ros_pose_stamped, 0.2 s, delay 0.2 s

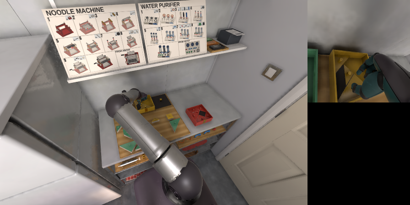R 727 -11 924, 0 0 -100, 79 -62 0, 13, tips 15 27 124, 15 67 125, 6 44 72, -10 40 65, -22 39 59. Base. Camera 19 127 1697, 63 -23 -74, -34 -94 0
pose: {position: {x: 0.7266, y: -0.0111, z: 0.9242}, orientation: {x: 0.899, y: 0.438, z: 0.000, w: 0.003}}
gripper: {position: 0.0127}
thumb: {thumb_x: 0.0148, thumb_y: 0.0274, thumb_z: 0.1240}
index: {index_x: 0.0150, index_y: 0.0666, index_z: 0.1251}
middle: {middle_x: 0.0063, middle_y: 0.0435, middle_z: 0.0719}
ring: {ring_x: -0.0097, ring_y: 0.0397, ring_z: 0.0649}
little: {little_x: -0.0217, little_y: 0.0391, little_z: 0.0586}
base: {forward: 0.0000, left: 0.0000, turn_left: 0.000}

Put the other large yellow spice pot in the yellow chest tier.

pose: {position: {x: 0.5993, y: 0.0211, z: 0.9169}, orientation: {x: 0.893, y: 0.450, z: -0.001, w: 0.002}}
gripper: {position: 0.0128}
thumb: {thumb_x: 0.0148, thumb_y: 0.0264, thumb_z: 0.1240}
index: {index_x: 0.0150, index_y: 0.0656, index_z: 0.1251}
middle: {middle_x: 0.0063, middle_y: 0.0436, middle_z: 0.0733}
ring: {ring_x: -0.0097, ring_y: 0.0398, ring_z: 0.0655}
little: {little_x: -0.0215, little_y: 0.0392, little_z: 0.0600}
base: {forward: -0.0002, left: 0.0002, turn_left: 0.000}
